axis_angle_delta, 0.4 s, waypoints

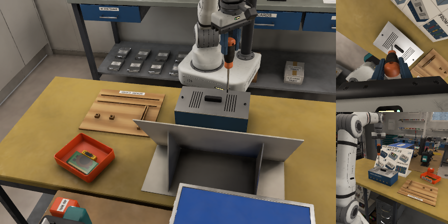R 478 259 1188, 0 1 -100, 86 -52 0, 31. Camera 1295 542 1712, -62 -40 -67, -49 87 -7

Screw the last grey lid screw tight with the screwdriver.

position: 1.9 -7.5 0.0; rotation: -0.02 -0.01 1.00 47.6; gripper: 0.0
